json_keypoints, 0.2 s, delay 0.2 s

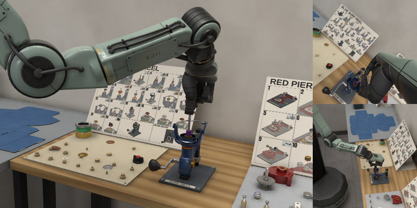R 705 156 191, 0 2 -100, 53 85 1, 7, tips 23 37 128, 23 74 132, 8 53 78, -13 51 69. Base. Camera 360 -660 440, 28 93 -25, 96 -28 5
{"arm": {"points": [705.5, 153.6, 311.2, 697.7, 144.6, 191.0, 712.1, 167.7, 191.4], "thumb": [22.7, 37.5, 128.2], "index": [23.5, 74.4, 131.8], "middle": [8.1, 53.3, 78.0], "ring": [-13.3, 51.3, 69.1]}, "base": [0.0, 0.0, 0.000]}

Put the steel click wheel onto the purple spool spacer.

{"arm": {"points": [705.2, 153.6, 295.0, 699.5, 147.6, 174.9, 710.1, 164.5, 175.2], "thumb": [23.3, 41.4, 126.5], "index": [24.1, 70.7, 130.3], "middle": [8.0, 52.8, 78.6], "ring": [-13.3, 51.4, 69.2]}, "base": [0.1, 0.0, 0.000]}
